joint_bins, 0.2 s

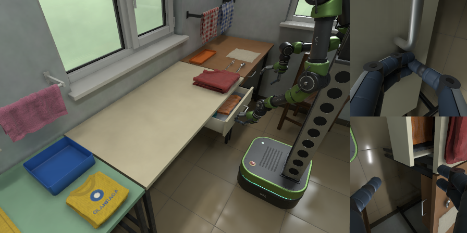R joints -29 -38 122 3 -90 29, 261 -156 236, 56 0 -83, 83 0 56, 87, tips 0 -53 146, 12 52 147, -12 52 147. L joints -27 -21 65 -16 -30 40, 332 168 38, 85 0 -53, -53 1 -85, 0, tips 0 8 144, 12 0 144, -12 0 144. Torso joints 722. Base. Camera 16 1336 979, 46 -64 -62, -82 -57 -3

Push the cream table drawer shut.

128 128 128 128 128 128 178 128 128 128 128 128 128 128 128 128 136 135 122 129 130 120 1 128 128 128 128 128 128 128 128 128 128 128 128 128
